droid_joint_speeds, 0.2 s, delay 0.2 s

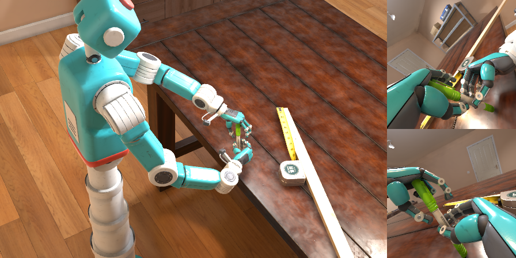R joints 17 9 21 56 105 -57 -37, 404 -168 62, 38 91 -15, 91 -35 22, 8, tips 10 17 83, 13 36 82, 3 34 83, -8 33 81, -18 31 73. L joints 63 -4 -85 53 54 -18 18, 405 -162 90, 15 -39 -91, -62 68 -40, 34, tips 10 -9 82, 15 -53 83, 4 -53 83, -6 -26 44, -14 -26 39. Torso joints 497. Camera -323 -1016 1199, 39 60 -70, 85 -53 2

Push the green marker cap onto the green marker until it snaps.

[0.02, 0.00, 0.00, -0.03, 0.00, 0.00, -0.01, 1.00, 0.000, 0.000, 0.000, 0.000, 0.000, 0.000, 0.000, 0.000, 0.000, 0.000, 0.000, 0.000, 0.000, 0.000, 0.000, 0.01, -0.03, -0.04, -0.08, 0.12, 0.05, -0.09, 0.46, 0.000, 0.000, 0.000, 0.000, 0.000, 0.000, 0.000, 0.000, 0.000, 0.000, 0.000, 0.000, 0.000, 0.000, 0.000, -0.001]
